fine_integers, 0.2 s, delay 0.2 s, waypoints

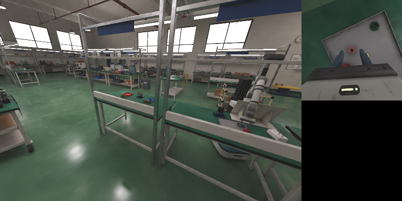R 601 -418 870, 30 -23 -93, -61 -79 0, 50. Base. Camera 1557 -1317 1492, -93 -8 -37, -10 99 3
60051,-41828,87032,28078,-9659,5526,4995,0,0,0

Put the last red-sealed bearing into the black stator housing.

60183,-41881,85227,27950,-9846,5462,4995,88,0,0
